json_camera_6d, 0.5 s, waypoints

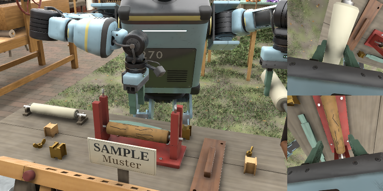R -21 33 951, 1 92 40, -32 38 -87, 66. L 368 -10 799, 0 92 40, -98 -8 18, 44. Base. Camera 581, -1 -92 -39
{"right": {"position": [-0.021, 0.033, 0.951], "rotation": [0.946, 0.117, -0.303, -0.325, 0.377, -0.867], "gripper": 0.066}, "left": {"position": [0.368, -0.010, 0.799], "rotation": [-0.195, 0.394, -0.898, -0.981, -0.077, 0.179], "gripper": 0.044}, "base": [0.000, 0.000, 0.000]}

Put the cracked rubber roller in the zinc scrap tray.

{"right": {"position": [-0.019, 0.117, 0.988], "rotation": [0.946, 0.117, -0.303, -0.324, 0.377, -0.867], "gripper": 0.066}, "left": {"position": [0.368, -0.013, 0.798], "rotation": [-0.195, 0.396, -0.897, -0.981, -0.076, 0.180], "gripper": 0.034}, "base": [0.000, 0.000, 0.000]}
